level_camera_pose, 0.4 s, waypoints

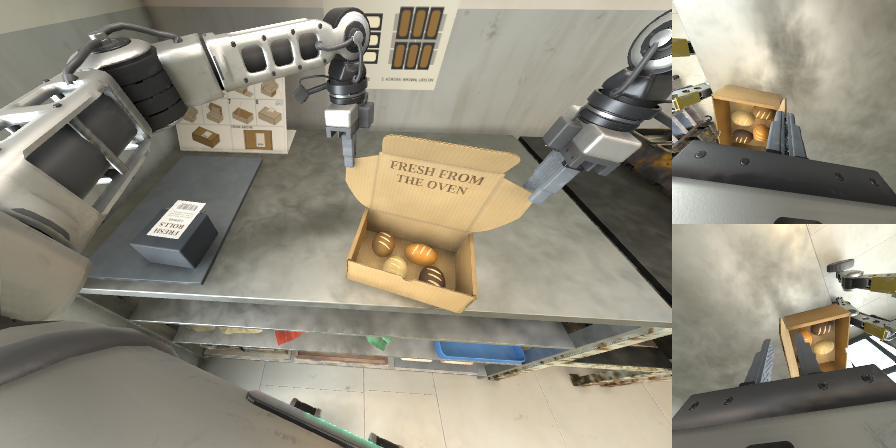R 354 262 310, -11 99 0, -33 -4 -94, 30. L 31 277 427, 9 99 -6, 36 2 93, 2. Base. Head 19 49. Camera 480, 0 75 66, 100 0 0
R589565328489599500467496406030 L508569357509599494536502593002 B500500500 E500500

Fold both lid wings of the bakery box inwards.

R589570328489599499467495406018 L508570357508600495536502593000
